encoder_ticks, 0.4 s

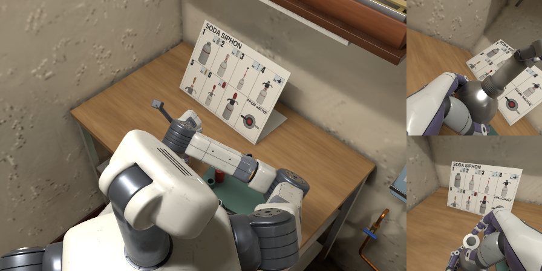R joints 44 25 -53 112 4 -97 116, 601 -100 238, 47 36 -81, 61 -79 0, 17, tips 15 24 124, 15 68 125, 7 45 62, -10 42 56, -22 42 51. L joints 22 7 -45 75 -3 -9 104, 606 -106 105, 25 -93 -26, -97 -26 0, 71, tips 15 -4 125, 21 -89 126, 4 -91 125, -12 -92 122, -27 -91 109. Torso joints 810. Base. Camera -269 -41 1240, 63 -10 -77, -17 -99 -1
2544,2337,1442,3321,2096,940,3366,17,15,24,124,15,68,125,7,45,62,-10,42,56,-22,42,51,2293,2129,1537,2905,2015,1945,3231,71,15,-4,125,21,-89,126,4,-91,125,-12,-92,122,-27,-91,109,810,0,0,2048

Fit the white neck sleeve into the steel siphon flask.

2532,2339,1438,3314,2086,956,3371,2,17,43,120,17,50,120,7,45,62,-11,42,57,-21,41,51,2294,2130,1535,2905,2017,1944,3232,56,15,-29,124,21,-79,127,4,-86,125,-12,-87,122,-27,-90,110,810,0,0,2048
